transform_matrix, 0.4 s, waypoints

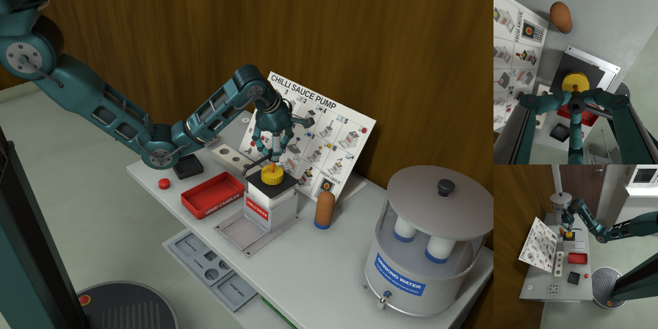R 585 -7 234, 3 -1 -100, -93 -37 -3, 17, tips 0 -16 150, 15 9 150, -15 9 150. Base. Camera 310 -855 907, 18 76 -62, 97 -23 1
matrix: 0.367 -0.930 0.034 0.585 -0.930 -0.368 -0.012 -0.007 0.023 -0.027 -0.999 0.234; gripper: 0.017; thumb: 0.000 -0.016 0.150; index: 0.015 0.009 0.150; middle: -0.015 0.009 0.150
base: 0.000 0.000 0.000

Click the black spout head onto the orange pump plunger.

matrix: 0.368 -0.929 0.036 0.585 -0.929 -0.369 -0.012 -0.007 0.025 -0.029 -0.999 0.228; gripper: 0.034; thumb: 0.000 0.017 0.126; index: -0.026 -0.013 0.111; middle: 0.026 -0.015 0.111
